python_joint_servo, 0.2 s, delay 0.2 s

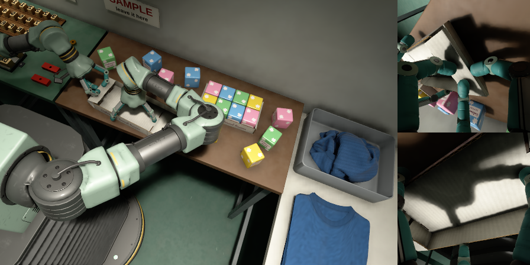R joints 77 38 -92 115 -131 94 25, 432 -126 21, 2 12 -99, -91 -41 -6, 142, tips 0 -86 144, 76 45 143, -75 44 143. L joints 55 30 -61 107 -130 94 122, 446 21 41, -5 -53 -85, 8 85 -53, 23, tips 0 19 131, 17 -10 133, -17 -10 133. Torso joints 394. Base. Camera 5 -469 907, 44 8 -90, 36 -93 9
right.servo_j([1.338, 0.667, -1.602, 2.007, -2.295, 1.636, 0.440])
right.gripper.move(0.142)
right.move_thumb(0.000, -0.086, 0.144)
right.move_index(0.076, 0.045, 0.143)
right.move_middle(-0.075, 0.044, 0.143)
left.servo_j([0.952, 0.526, -1.064, 1.865, -2.261, 1.641, 2.127])
left.gripper.move(0.023)
left.move_thumb(0.000, 0.019, 0.131)
left.move_index(0.017, -0.010, 0.133)
left.move_middle(-0.017, -0.010, 0.133)
torso.move(0.394)
base.move(0.000, 0.000, 0.000)

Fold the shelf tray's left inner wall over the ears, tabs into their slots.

right.servo_j([1.303, 0.689, -1.585, 2.003, -2.283, 1.588, 0.426])
right.move_thumb(0.000, -0.079, 0.147)
right.move_index(0.061, 0.035, 0.150)
right.move_middle(-0.069, 0.040, 0.146)
left.servo_j([1.146, 0.365, -1.302, 1.815, -2.450, 1.854, 2.255])
left.gripper.move(0.028)
left.move_thumb(0.000, 0.022, 0.134)
left.move_index(0.019, -0.011, 0.133)
left.move_middle(-0.019, -0.011, 0.133)
